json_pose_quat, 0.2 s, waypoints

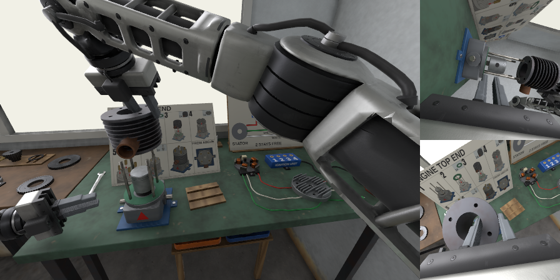R 517 103 312, 54 -14 -83, -23 -97 1, 35. L 480 270 87, 35 -94 0, 0 0 100, 13. Base. Head -6 24. Camera 133 -8 409, 91 -9 -42, -10 -100 0
{"right": {"position": [0.517, 0.103, 0.312], "rotation": [0.040, 0.949, -0.111, 0.291], "gripper": 0.035}, "left": {"position": [0.480, 0.270, 0.087], "rotation": [0.695, 0.696, 0.126, 0.128], "gripper": 0.013}, "base": [0.000, 0.000, 0.000], "head": [-0.099, 0.427]}

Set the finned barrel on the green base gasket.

{"right": {"position": [0.515, 0.108, 0.304], "rotation": [0.034, 0.947, -0.120, 0.295], "gripper": 0.026}, "left": {"position": [0.480, 0.269, 0.088], "rotation": [0.694, 0.697, 0.127, 0.128]}}
